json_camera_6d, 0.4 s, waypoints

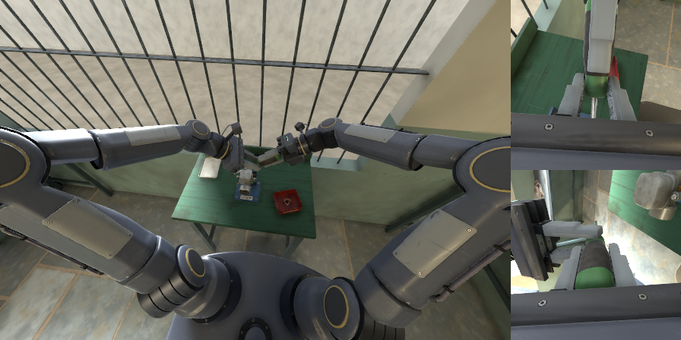R 31 -30 581, -86 34 39, 51 44 74, 29. L 4 -22 590, 76 31 57, 8 83 -55, 26. Base. Head 9 52. Camera 1534, 0 -61 -79
{"right": {"position": [0.031, -0.030, 0.581], "rotation": [-0.087, -0.832, 0.549, 0.509, 0.437, 0.742], "gripper": 0.029}, "left": {"position": [0.004, -0.022, 0.590], "rotation": [0.648, -0.465, -0.604, 0.080, 0.830, -0.553], "gripper": 0.026}, "base": [0.000, 0.000, 0.000], "head": [0.155, 0.907]}

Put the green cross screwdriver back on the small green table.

{"right": {"position": [0.031, -0.031, 0.582], "rotation": [-0.075, -0.833, 0.548, 0.509, 0.440, 0.739], "gripper": 0.055}, "left": {"position": [0.004, -0.021, 0.589], "rotation": [0.648, -0.466, -0.603, 0.081, 0.829, -0.553], "gripper": 0.000}, "base": [0.000, 0.000, 0.001], "head": [0.156, 0.907]}
